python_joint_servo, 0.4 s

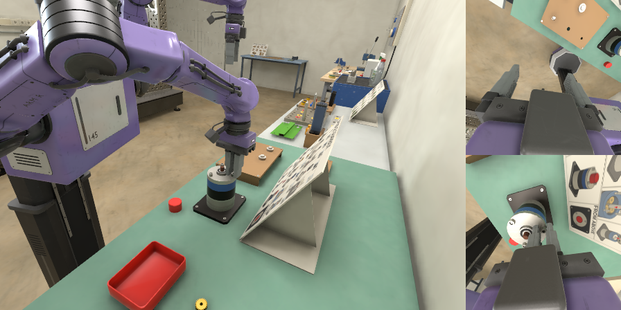R joints 126 5 54 87 110 78 151, 487 17 136, 0 0 -100, 93 -37 0, 15. L joints 170 -11 -44 94 48 -104 -11, 392 437 384, 0 0 -100, 0 -100 0, 94. Torso joints 741. Base. Camera 562 -557 488, -12 88 -46, 98 17 7
right.servo_j([2.201, 0.083, 0.938, 1.521, 1.913, 1.358, 2.632])
right.gripper.move(0.015)
left.servo_j([2.960, -0.192, -0.760, 1.635, 0.837, -1.822, -0.186])
left.gripper.move(0.094)
torso.move(0.741)
base.move(0.000, 0.000, 0.000)

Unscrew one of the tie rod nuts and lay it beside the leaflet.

right.servo_j([2.201, 0.082, 0.936, 1.523, 1.915, 1.354, 2.661])
right.gripper.move(0.000)
